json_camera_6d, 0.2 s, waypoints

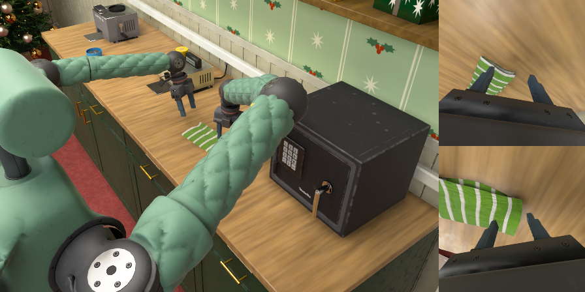R 35 -33 1578, -4 77 63, 94 25 -25, 62. L -132 -154 1727, 22 87 43, 44 -48 75, 72. Camera 983, -1 -80 -60
{"right": {"position": [0.035, -0.033, 1.578], "rotation": [0.352, -0.584, 0.732, 0.935, 0.249, -0.251], "gripper": 0.062}, "left": {"position": [-0.132, -0.154, 1.727], "rotation": [-0.868, -0.023, 0.496, 0.444, -0.484, 0.754], "gripper": 0.072}}

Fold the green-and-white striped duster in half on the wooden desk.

{"right": {"position": [0.024, -0.026, 1.572], "rotation": [0.603, -0.495, 0.625, 0.795, 0.439, -0.418], "gripper": 0.062}, "left": {"position": [-0.157, -0.161, 1.728], "rotation": [-0.761, 0.040, 0.647, 0.554, -0.477, 0.682], "gripper": 0.079}}
